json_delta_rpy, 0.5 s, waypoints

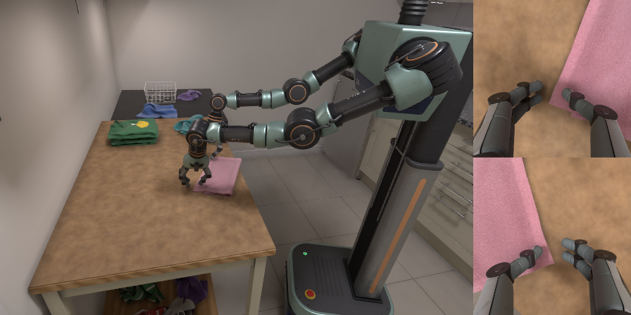R 669 -91 30, 15 23 -96, 96 -25 9, 29, tips 0 -23 145, 12 23 146, -12 23 147. L 675 117 31, 15 -22 -96, -96 -26 -9, 30, tips 0 24 146, 12 -23 146, -12 -23 146. Base. Camera 451 944 632, 7 -86 -50, -99 -12 5

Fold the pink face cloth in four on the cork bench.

{"right": {"position": {"x": -18.1, "y": -0.5, "z": -5.3}, "rotation": {"roll": 0.0, "pitch": 0.1, "yaw": -0.5}, "thumb": {"thumb_x": 0.0, "thumb_y": -0.3, "thumb_z": 0.1}, "index": {"index_x": 0.0, "index_y": 0.4, "index_z": 0.1}, "middle": {"middle_x": 0.0, "middle_y": 0.4, "middle_z": 0.1}}, "left": {"position": {"x": -12.6, "y": 1.2, "z": -6.3}, "rotation": {"roll": -0.4, "pitch": -0.3, "yaw": 0.0}, "thumb": {"thumb_x": 0.0, "thumb_y": 0.3, "thumb_z": 0.1}, "index": {"index_x": 0.0, "index_y": 0.2, "index_z": 0.1}, "middle": {"middle_x": 0.0, "middle_y": -0.4, "middle_z": 0.1}}, "base": {"forward": 0.1, "left": 0.0, "turn_left": 0.0}}
